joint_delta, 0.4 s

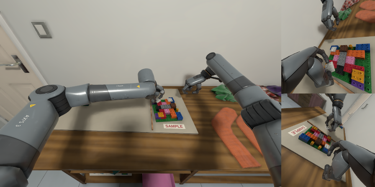R joints 71 48 -41 45 104 -95 -76, 679 -297 101, 0 1 -100, 4 100 1, 16, tips 17 23 108, 26 69 109, 6 44 75, -13 40 66. L joints 81 39 -76 98 62 -58 47, 613 -75 92, 0 0 -100, -81 59 1, 14, tips 17 -24 108, 26 -66 109, 6 -45 65, -13 -42 58. Torso joints 538. Base. Head 3 38. Camera 137 4 507, 79 4 -61, 5 -100 0

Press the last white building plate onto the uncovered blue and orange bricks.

R500500500500500500500499t500500500i500500500m500500500r500500501 L513441513466584539328486t500497498i499505498m500500500r500501501 B500500500
